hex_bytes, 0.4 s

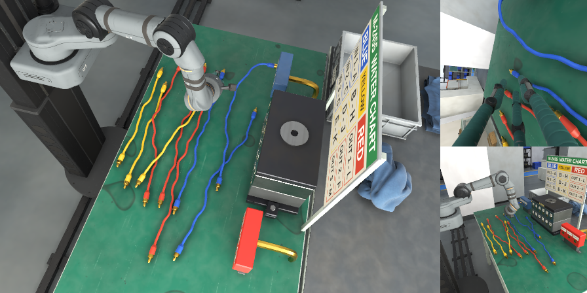R 46 1018 866, 23 57 79, 75 41 -52, 33. Base. Camera 1081, 5 88 48, 100 -6 0

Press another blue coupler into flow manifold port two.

8577D992B8177F37EEBE4800800800
